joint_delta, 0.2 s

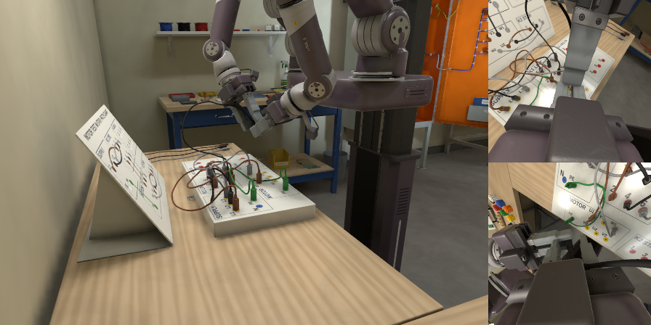R joints -20 43 0 118 56 41 -61, 339 44 1038, -29 48 -83, 43 -71 -56, 40. L joints 9 37 32 136 -55 -66 -24, 328 62 1018, 42 -69 -59, -85 -52 1, 12. Torso joints 835. Base. Camera 635 876 1210, -29 -90 -31, -95 32 -3

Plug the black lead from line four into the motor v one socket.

R500500500500500500501500 L500500500500500500500489 B500500500
